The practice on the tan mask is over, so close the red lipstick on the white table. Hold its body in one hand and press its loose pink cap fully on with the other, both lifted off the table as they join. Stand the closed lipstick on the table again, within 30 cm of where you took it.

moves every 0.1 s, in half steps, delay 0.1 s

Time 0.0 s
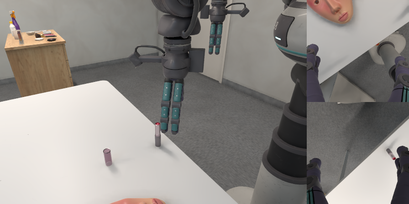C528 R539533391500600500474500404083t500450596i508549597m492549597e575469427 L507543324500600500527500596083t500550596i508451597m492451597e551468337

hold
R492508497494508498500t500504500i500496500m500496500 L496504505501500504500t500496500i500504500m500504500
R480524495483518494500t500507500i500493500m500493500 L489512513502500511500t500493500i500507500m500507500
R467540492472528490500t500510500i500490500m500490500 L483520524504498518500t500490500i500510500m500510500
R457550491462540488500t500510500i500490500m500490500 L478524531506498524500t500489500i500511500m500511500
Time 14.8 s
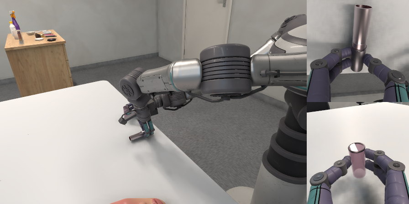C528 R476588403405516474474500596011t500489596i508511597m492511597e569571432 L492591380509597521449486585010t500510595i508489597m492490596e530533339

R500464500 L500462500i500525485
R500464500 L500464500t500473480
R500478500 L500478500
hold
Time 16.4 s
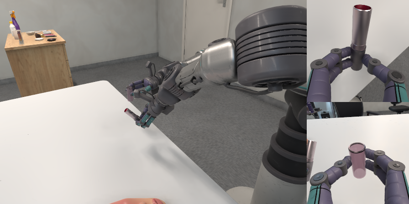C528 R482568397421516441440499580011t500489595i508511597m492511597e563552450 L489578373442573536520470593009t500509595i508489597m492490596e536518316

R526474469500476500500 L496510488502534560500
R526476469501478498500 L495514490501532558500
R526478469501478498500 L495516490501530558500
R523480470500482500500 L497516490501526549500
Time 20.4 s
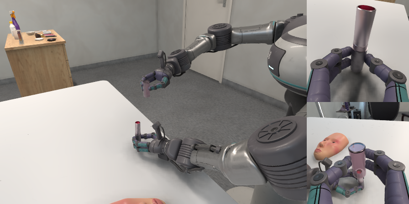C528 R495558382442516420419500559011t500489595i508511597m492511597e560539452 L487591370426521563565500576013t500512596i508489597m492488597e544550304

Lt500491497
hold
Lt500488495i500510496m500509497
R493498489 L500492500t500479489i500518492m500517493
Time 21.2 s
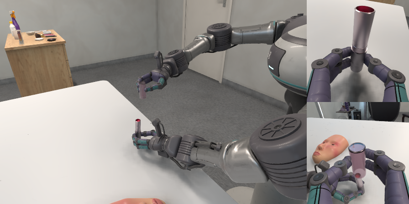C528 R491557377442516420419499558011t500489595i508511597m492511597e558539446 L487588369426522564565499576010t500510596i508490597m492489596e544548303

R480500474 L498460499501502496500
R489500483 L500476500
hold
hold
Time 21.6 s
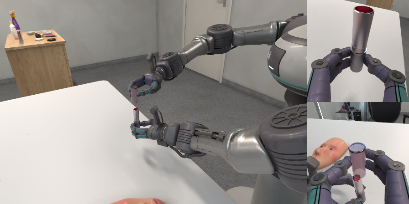C528 R487557371442516420419500559011t500489595i508511597m492511597e556538438 L487580369428523565566496575010t500510595i508490597m492489596e544543301

hold
R505510493508500503500
R507518487515500505500
R505514491
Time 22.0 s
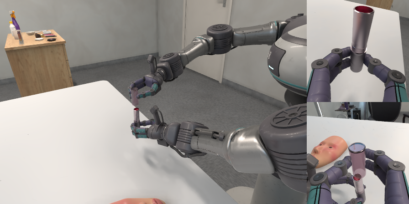C528 R487558371442517420419498559011t500489595i508511597m492511597e556538437 L487580369428523565566497575010t500510595i508490597m492489596e544543301

R503510497
R502508501
R500506500
R500506500
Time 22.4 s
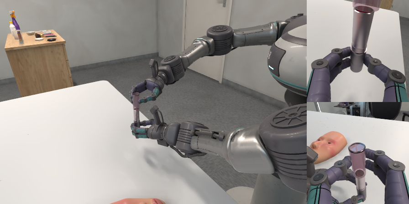C528 R488561370442520421419494558011t500489595i508511597m492511597e556539437 L487580369428523565566497575010t500510595i508490597m492489596e544543301

R500506500
Rt500528481m500474483
hold
hold
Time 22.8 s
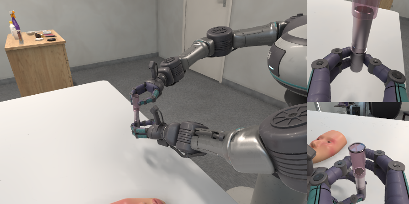C528 R488562370442520421419494558011t500489595i508511597m492511597e556540436 L487580369428523565566497575010t500510595i508490597m492489596e544543301

R500512500499500502500
R499524502
R499530502
R501530503
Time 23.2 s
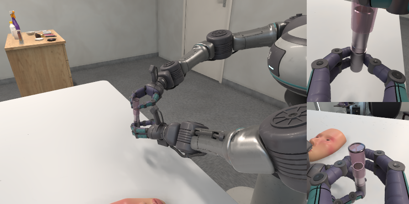C528 R488564370442519421419493558011t500489596i508511597m492511596e556543436 L487580369428523565566497575010t500510595i508490597m492489596e544543301

R501522503
R499516502
R499516502
R500516500
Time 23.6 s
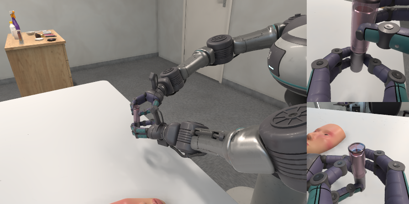C528 R488570370442519421419493558011t500489596i508511597m492511596e557547435 L487580369428523565566496575010t500510595i508490597m492489596e544543301

R500514500
R502514501502500501500
R502512501
Lt500473480m500525485
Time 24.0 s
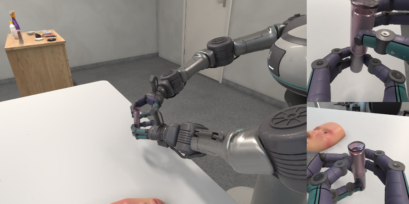C528 R488572370442519421419493558011t500489596i508511597m492511596e557548434 L487581369428524565566496575010t500510595i508490597m492489596e544543301

R500500500
R502492501 L500492500
R502490501
R500492500
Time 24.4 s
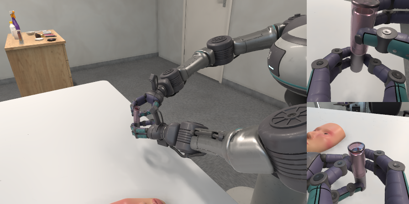C528 R488570370442519421419493558011t500489596i508511597m492511596e557547434 L487580370428523565566497575010t500510595i508490597m492489596e544543301

R501494498
hold
hold
Rt500523487i500480489m500480489
Rt500508497i500492498m500492498
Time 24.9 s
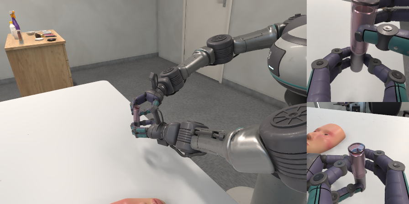C528 R488570370442519421419493558011t500489596i508511597m492511596e557546435 L487580369428523565566497575010t500510595i508490597m492489596e544543301

Rt500499500i500501500m500501500
hold
hold
Rt500500499i500500499m500500499
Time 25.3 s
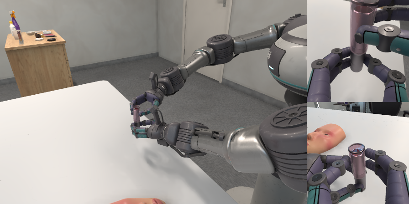C528 R488570370442519421419493558015t500487596i508513597m492513597e557546435 L487580369428523565566497575010t500510595i508490597m492489596e544543301

Rt500498500i500502500m500502500
Rt500496500i500504500m500504500
Rm500503500
Rt500498500
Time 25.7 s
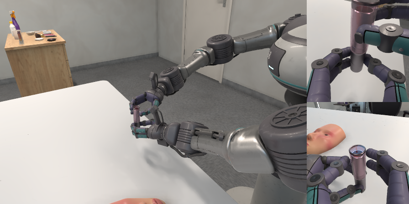C528 R488569370442519421419493558020t500484596i508515597m492515597e557546435 L487580369428523565566496575010t500510595i508490597m492489596e544543301

R503500503t500499500m500501500
R513496517t500496500i500504500m500504500
R526490535 L497498501498500499500
R538478550 L483500505496500499500
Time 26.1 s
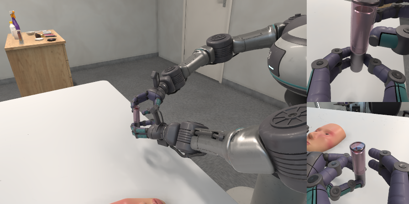C528 R489569371442519421419493558024t500482596i508517597m492517597e557546437 L487580369428523565566496575010t500510595i508490597m492489596e544543301

R542470555 L471506509494500498500
R538470550 L464518513493498495500
R530476536 L466532511492498493500
R517486519 L478538507491498495500
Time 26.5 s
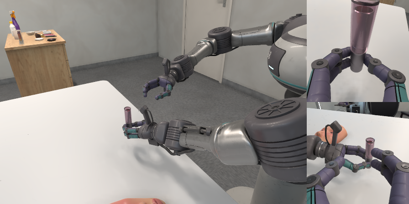C528 R498563384441519421419493558030t500479596i508520597m492520597e562543453 L481583372428528563566498575010t500510595i508490597m492489596e541543305

R504494506 L490538503
L497528501498500499500
R500500500 L500518500
L500510500
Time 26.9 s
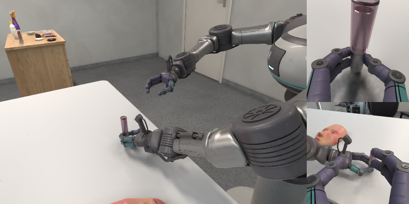C528 R499562385442519421419493558030t500479596i508520597m492520597e563541457 L479590372428532562565499576010t500510595i508490597m492489596e539547309

L500508500
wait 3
Lt500485493i500514494m500514494
Lt500499500i500501500m500501500
Lt500501500i500499500m500499500
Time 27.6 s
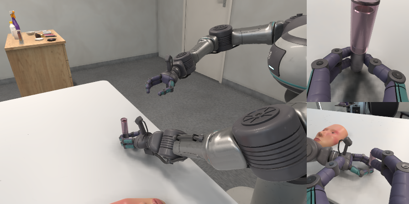C528 R499562385442519421419493558030t500479596i508520597m492520597e563541457 L478592372428531562565499576011t500511596i508489597m492489596e540548310

hold
Lt500500499i500499500m500499500
hold
Lt500504500i500495500m500496500
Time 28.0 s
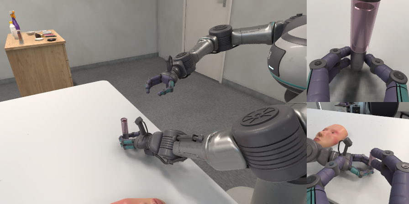C528 R499562385442519421419493558030t500479596i508520597m492520597e563541457 L478592372428532562565499576015t500513596i508487597m492487597e540548310

Lt500506500m500496500
hold
Lt500502500
L506498496t500502501i500497500m500497500
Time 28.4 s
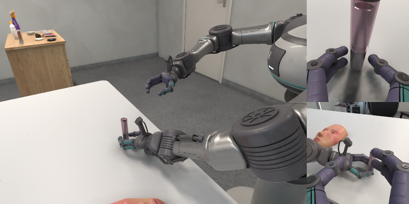C528 R499562385442519421419493558030t500479596i508520597m492520597e563541457 L478592372428532562565499576023t500518596i508483597m492483597e540548310

L512496490t500505501i500494500m500494500
L521490484t500507500i500493500m500493500
L528482476
L534470470
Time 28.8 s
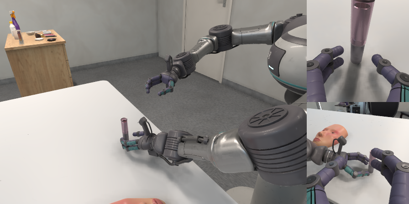C528 R499562385442519421419493558030t500479596i508520597m492520597e563541457 L481591370428532562565499576032t500522596i508479597m492479597e541547307

L537456467t500501500
L534450470
L527454478
L517468487
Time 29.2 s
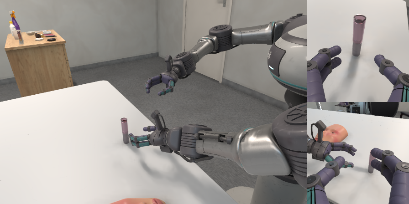C528 R499562385442519421419493558030t500479596i508520597m492520597e563541457 L489581363428532562565499576038t500525596i508476597m492476597e546540298

L508486494
L501496498
hold
hold
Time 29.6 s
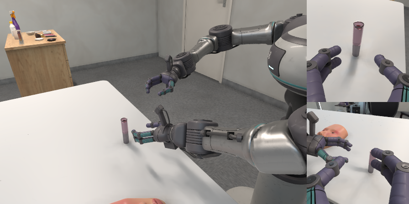C528 R499562385442519421419493558030t500479596i508520597m492520597e563541457 L491578362428532562565499576038t500525596i508476597m492476597e549537295

hold
hold
hold
hold
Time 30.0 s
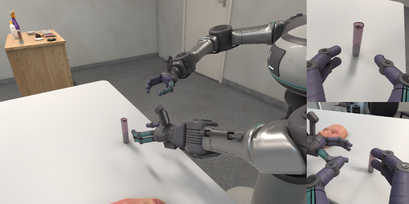C528 R499562385442519421419493558030t500479596i508520597m492520597e563541457 L491578362428532562565499576038t500525596i508476597m492476597e549537295

hold
hold
hold
hold
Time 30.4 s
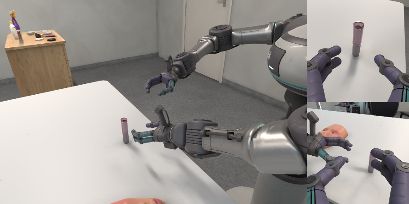C528 R499562385442519421419493558030t500479596i508520597m492520597e563541457 L491578362428532562565499576038t500525596i508476597m492476597e549537295

done
